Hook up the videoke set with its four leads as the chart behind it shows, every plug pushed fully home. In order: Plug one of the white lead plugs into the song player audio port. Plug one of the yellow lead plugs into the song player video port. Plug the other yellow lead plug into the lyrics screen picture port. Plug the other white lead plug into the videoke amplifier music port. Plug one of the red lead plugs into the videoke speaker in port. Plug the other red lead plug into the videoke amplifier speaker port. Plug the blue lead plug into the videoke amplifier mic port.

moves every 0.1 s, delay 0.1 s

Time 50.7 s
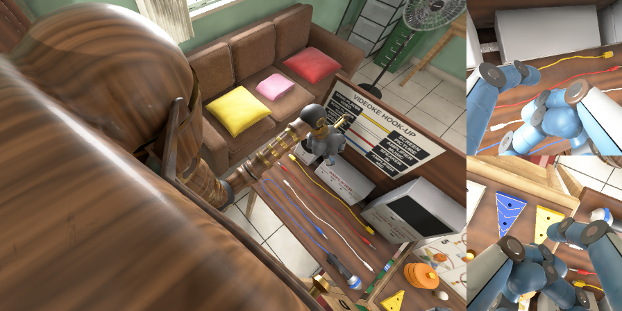C560 R647704212500600500477500597000t500520648i518500679m500477610r482500679e598631120 L607689354555583493580445478000t500480649i520500679m500524610r480500679e488675308 E551560

Rt500508488 L509495443492511501500e502499506
Rt500508488 L507494445494512502500t500491488e503498509
L505491450497514502500e505497513
Rt500508490 L505488456500516500500e506495518
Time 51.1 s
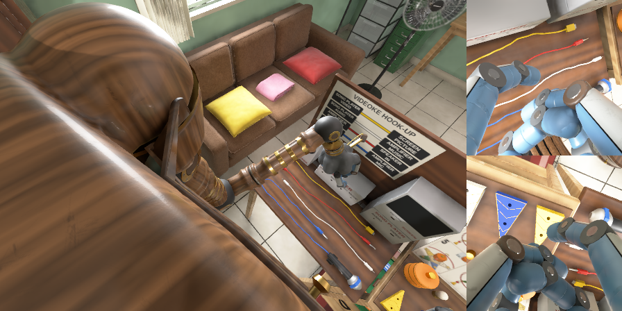C560 R647704212500600500477500597000t500520647i518500679m500476609r482500679e598631120 L611687328550583476577445470000t500480648i520500679m500523611r480500679e488674309 E551560

Rt500508491 L505486463504519498500t500492489e507493524
Rt500508491 L505483472508521497500t500492490e509490531
Rt500508492 L505483481511522496500e511488535
Rt500508491 L504485488512523495500t500492491e510487536
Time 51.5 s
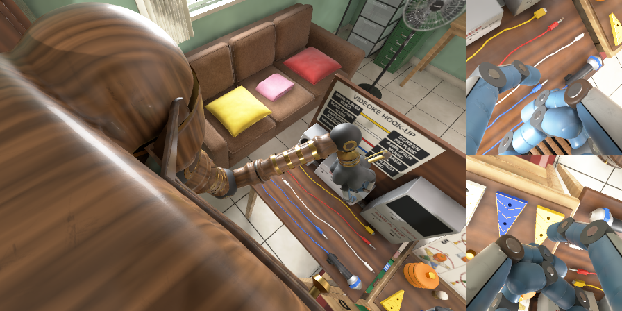C560 R647704212500600500477500597000t500520648i518500679m500477610r482500679e598631120 L614680311544585471561448440000t500480648i520500679m500524610r480500679e492670322 E551560

Rt500508488 L502487492513522495500t500492491e509486535
Rt500508488 L501489495513521495500e508485534
L500492496512520496500t500491488e507484533
L498494498512519497500e506483532
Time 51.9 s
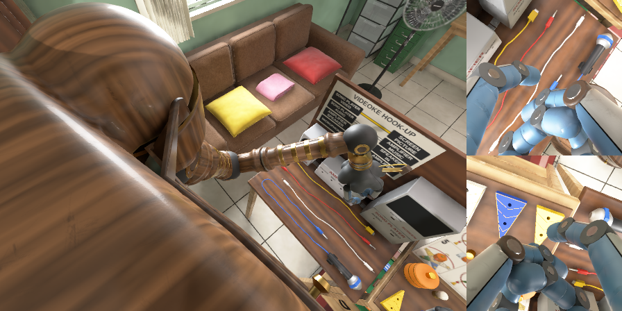C560 R647704212500600500477500597000t500520647i518500679m500476610r482500679e598631120 L615676308541588474534460415000t500480648i520500679m500523611r480500679e495664337 E551560

Rt500508490 L496495499512519497500e505482530
Rt500508491 L494498499512519498500t500492489e505482529
Rt500508491 L492500500512519499500t500492490e505481528
Rt500508491 L491502501511518500500e504481528
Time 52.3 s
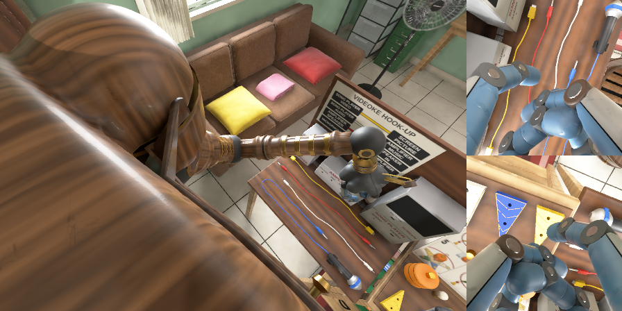C560 R647704212500600500477500597000t500520648i518500679m500476609r482500679e598631120 L613675308537591481506477403000t500480648i520500679m500524610r480500679e497656349 E551560

L490503502510517500500t500492491e503480527
Rt500508489 L489505504510517501500t500492491e503480525
Rt500508488 L487506505510517502500e503479524
L485507506510516502500t500491488e502479523
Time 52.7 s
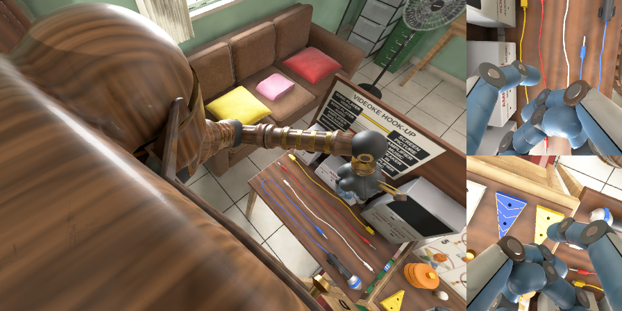C560 R647704212500600500477500597000t500520647i518500679m500477610r482500679e598631120 L609678309532594486483491402000t500480648i520500679m500523611r480500679e497650358 E551560

L485507507510516502500e501479522
Rt500508490 L484508508509516503500e502479521
Rt500508491 L483509509508515504500t500492489e501479520
Rt500508491 L483510511508514504500t500492490e501479518
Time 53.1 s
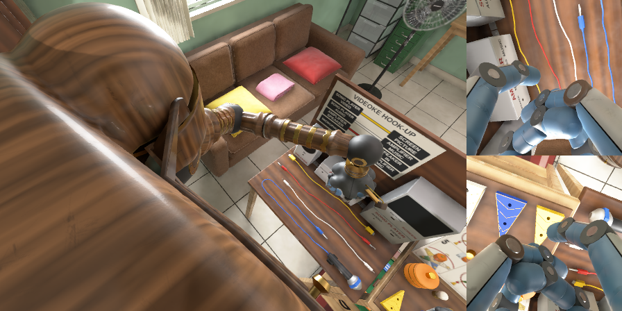C560 R647704212500600500477500597000t500520648i518500679m500476609r482500679e598631120 L602682313525597494457506410000t500480648i520500679m500523610r480500679e497639370 E551560

Rt500508492 L482509512508513505500e501479517
Rt500508491 L481509512508513505500t500492491e501480516
Rt500508489 L481509512507513505500t500492491e500480516
Rt500508488 L480509513506512505500e499480515
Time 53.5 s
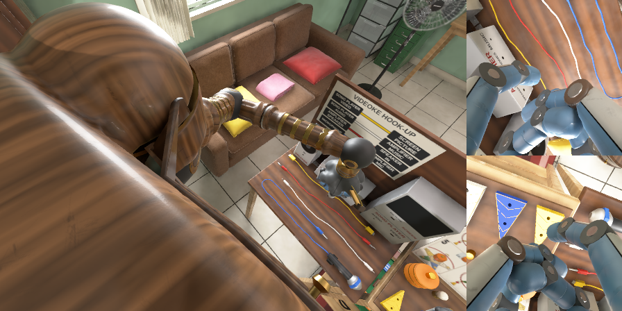C560 R647704212500600500477500597000t500520648i518500679m500477610r482500679e598631120 L594687319518598502439513422000t500480648i520500679m500523610r480500679e496630377 E551560

L480509515506512505500t500491488e498480514
L481510515506512505500t500492488e498481513
Rt500508490 L481510514505512505500e498481511
Rt500508491 L481509513505512505500t500492489e497482511
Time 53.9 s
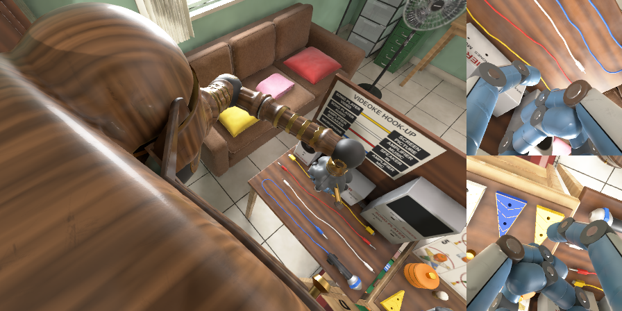C560 R647704212500600500477500597000t500520647i518500679m500476609r482500679e598631119 L587691324513599507426515434000t500480647i520500679m500523610r480500679e495623382 E551560

Rt500508491 L481509513505512504500t500492490e496483511
Rt500508492 L482510512503513503500t500492491e494484510
Rt500508491 L485510510502513502500e492486509
Rt500508488 L488510506501513501500t500492491e492489507
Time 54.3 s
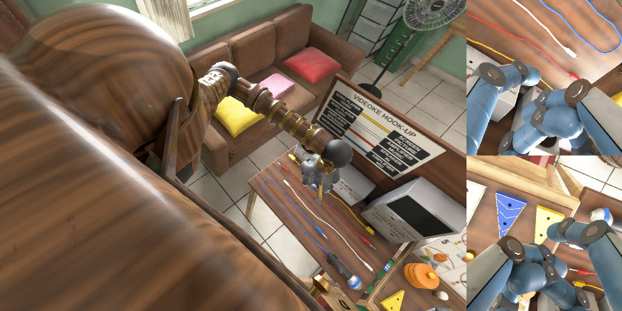C560 R647704212500600500477500597000t500520648i518500679m500477610r482500679e598631119 L578696330510599511413514453000t500480648i520500679m500524610r480500679e491614388 E551560

L492510502499513499500e492492505
L496508498498512498500t500491488e491496504
L498507496498510497500
Rt500508490 L500505494497509496500t500492488
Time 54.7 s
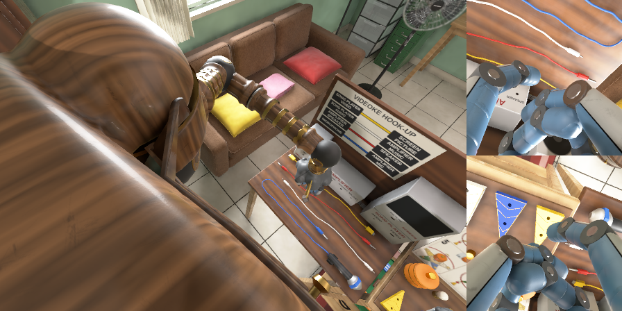C560 R647704212500600500477500597000t500520646i518500679m500476609r482500679e598631119 L577700330514599508406516470000t500480647i520500679m500523610r480500679e487612389 E551560

Rt500508491 L502504493497509495500t500492489
Rt500508491 L503503493497508495500t500492490
Rt500508492 L503502492497507495500
Rt500508491 L503502492498506495500t500492491
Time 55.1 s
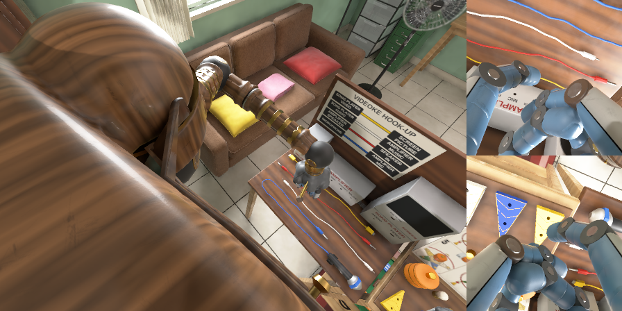C560 R647704212500600500477500597000t500520648i518500679m500476609r482500679e598631119 L579702327520598502404520480000t500480648i520500679m500524610r480500679e485613389 E551560

Rt500508489 L503501493498506495500t500492491
Rt500508488 L503500493498505496500
L502500494498504496500t500492488
L502500495498504496500
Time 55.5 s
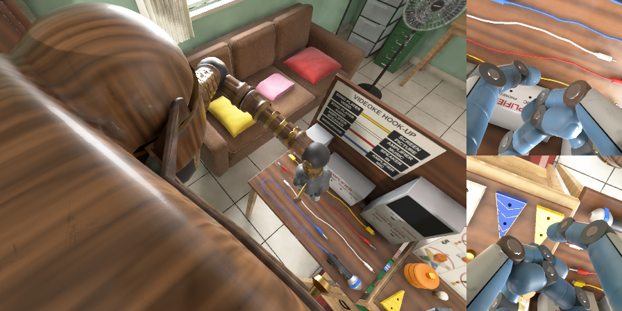C560 R647704212500600500477500597000t500520647i518500679m500476609r482500679e598631119 L581702323527596497404526487000t500480648i520500679m500523610r480500679e483613389 E551560

Rt500508490 L501499496499503497500e495504498
Rt500508491 L501499496499502498500
Rt500508491 L500500497499502498500t500492490
Rt500508492 L500500498t500492491
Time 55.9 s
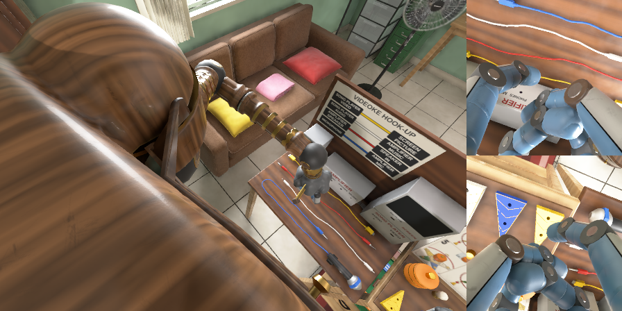C560 R647705212500600500477500597000t500520648i518500679m500476609r482500679e598631120 L582703321531595494405530491000t500480647i520500679m500524610r480500679e480615389 E551560

Rt500508491 L499499499500501499500
Rt500508488 Lt500492491
Rt500508488 L499499500t500492491
hold
Lt500491488
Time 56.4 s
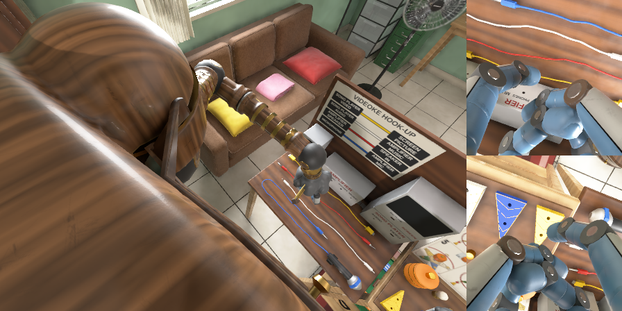C560 R647705212500600500477500597000t500520647i518500679m500476609r482500679e598631120 L583703321531595494405531492000t500480648i520500679m500523610r480500679e480615389 E551560

Rt500508490
Rt500508491
R499499500500501500500 Lt500492489
R499500501500502500500t500508492 Lt500492490
R498500502500504500500t500508491e504500502
R499500503500505500500t500508488e506498502 Lt500492491
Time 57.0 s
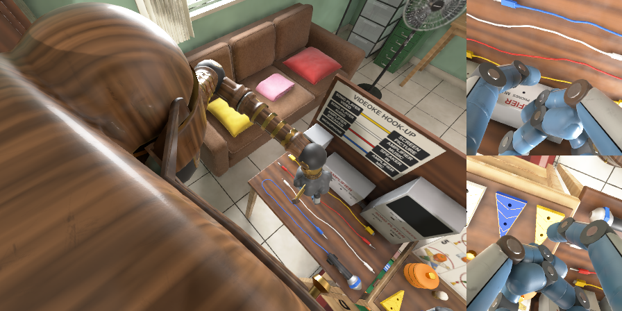C560 R647705212500600500479500598000t500520648i518500679m500477609r482500679e599631120 L583703321531595494405531492000t500480648i520500679m500524610r480500679e480615389 E551560

R499500503500506500500t500508488e506499503 Lt500492491
R499500504500508500500e506499503
R499501504500509500500e506499504 Lt500492488
R499501505500510500500t500508490e507499504
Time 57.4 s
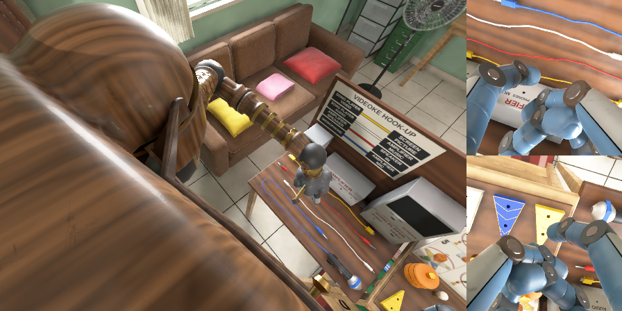C560 R647705214500600500490500599000t500520647i518500679m500476609r482500679e601631121 L583702321531595494405531492000t500480648i520500679m500523610r480500679e480615389 E551560

R499501505500511500500t500508491e508499504
R499501506500513500500e508498505
R499502507500514500500t500508492e509498505 Lt500492490
R499502507500515500500t500508491e509498505 Lt500492491
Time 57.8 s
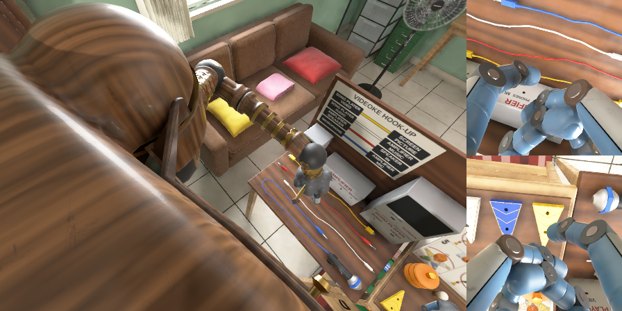C560 R647706216500600500506500600000t500520648i518500679m500476609r482500679e603630122 L583702321531595494405531492000t500480647i520500679m500524610r480500679e480615389 E551560

R499502507500516500500t500508488e509498505 Lt500492491
R499502508500516500500t500508488e510497506 Lt500492491
R499502509500517500500e510498507 Lt500492491
R499502509500519499500e511497507
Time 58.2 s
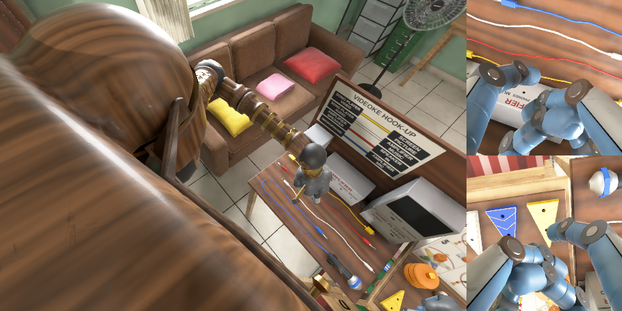C560 R647707219499600500530500595000t500520647i518500679m500477609r482500679e606629124 L582702321531595494405531492000t500480649i520500679m500524610r480500679e480615389 E551560

R499502509500519499500e511497507 Lt500491488
R499502509500519500500t500508491e511498508 Lt500492488
R499503510500520500500e511497508
R499503510500521500500t500508492e511497508
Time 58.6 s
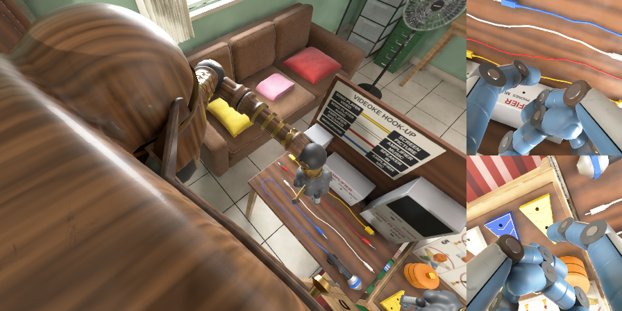C560 R648709224500600500560501580000t500520648i518500679m500476609r482500679e612627127 L582702321531595494405531492000t500480647i520500679m500523610r480500679e480615389 E551560

R499502510500521500500t500508491e512497508 Lt500492490
R499503510500521500500t500508488e511497508 Lt500492491
R498503510500521500500t500508488e511497509 Lt500492491
R498502510500522500500e511496509 Lt500492491
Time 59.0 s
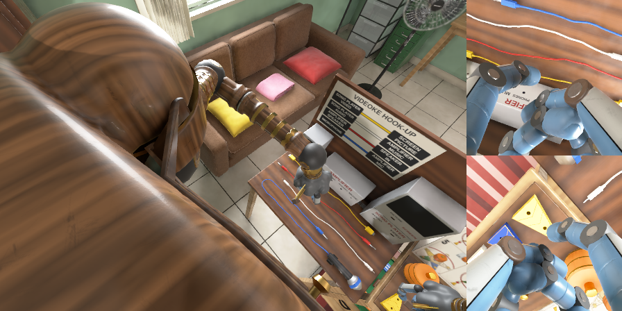C560 R648711228499600500583501556000t500520647i518500679m500477609r482500679e617626131 L582702321531595494405531492000t500480648i520500679m500524609r480500679e480615389 E551560

R498502510500522500500e511497509 Lt500492491
R498503510500521499500e511497509
R498503510500521499500t500508491e511497509 Lt500492488
R499502510501521500500e510496510
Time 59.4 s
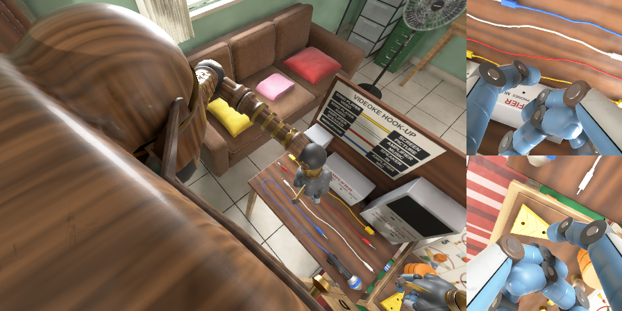C560 R647712232499600499595501530000t500520647i518500679m500476609r482500679e620625134 L582702321531595494405531492000t500480648i520500679m500523610r480500679e480615389 E551560

R499502510501520500500t500508492e510496510 Lt500492488
R499502509500519500500t500508491e510497510
R498502509500519500500t500508488e509498510 Lt500492490
R498501509500519499500t500508488e508498510 Lt500492491
